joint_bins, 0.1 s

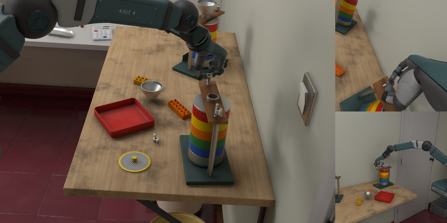R joints -42 47 60 37 0, 598 503 223, 0 0 -100, 75 67 0, 6, tips 18 32 106, 18 61 108, 7 44 64. Torso joints 665. Base. Camera 654 -562 815, -13 82 -55, 98 19 5

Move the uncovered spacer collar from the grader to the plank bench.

126 128 128 129 128 0 128 128 128 128 128 128 128 128 128 128 128 128 128
